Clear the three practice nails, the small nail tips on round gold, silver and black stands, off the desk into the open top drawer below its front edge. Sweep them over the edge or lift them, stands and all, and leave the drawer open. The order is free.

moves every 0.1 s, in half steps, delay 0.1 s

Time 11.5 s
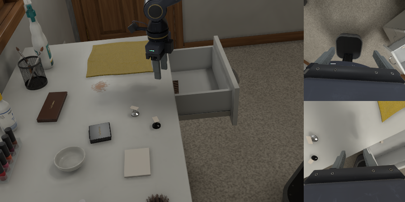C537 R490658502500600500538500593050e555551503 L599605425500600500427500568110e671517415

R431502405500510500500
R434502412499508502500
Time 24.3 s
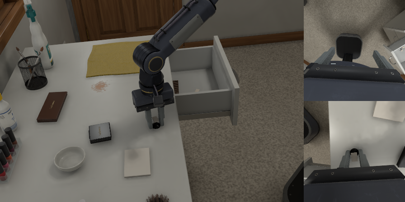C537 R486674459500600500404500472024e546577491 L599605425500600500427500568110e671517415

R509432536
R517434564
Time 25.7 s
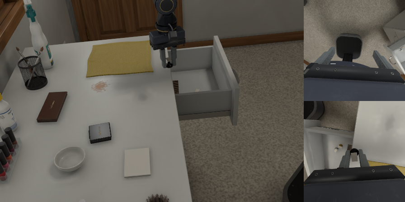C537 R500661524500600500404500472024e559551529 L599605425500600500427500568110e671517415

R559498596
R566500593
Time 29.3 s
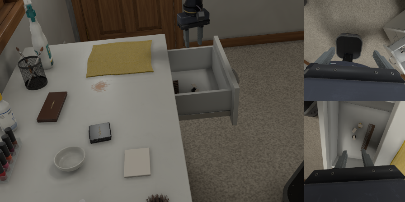C537 R524661559499600500404499471040e575543547 L599605425500600500427500568110e671517415

R502486501
hold
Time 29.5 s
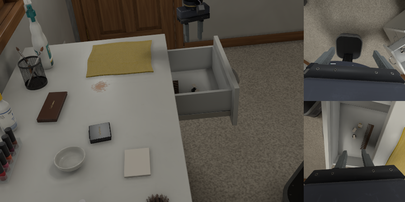C537 R524657559499600500404499471040e576541547 L599605425500600500427500568110e671517415

hold
hold
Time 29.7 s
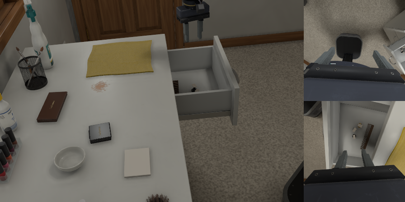C537 R524657559499600500404499471040e576541547 L599605425500600500427500568110e671517415

hold
hold
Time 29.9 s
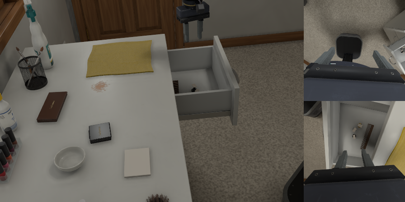C537 R524657559499600500404499471040e576541547 L599605425500600500427500568110e671517415

hold
hold
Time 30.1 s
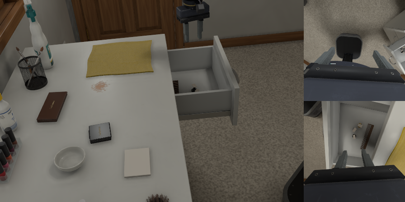C537 R524657559499600500404499471040e576541547 L599605425500600500427500568110e671517415

hold
hold
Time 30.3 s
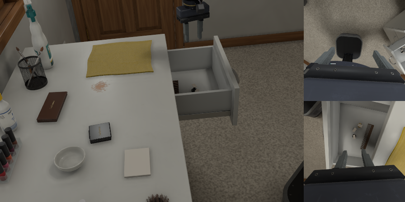C537 R524657559499600500404499471040e576541547 L599605425500600500427500568110e671517415

done
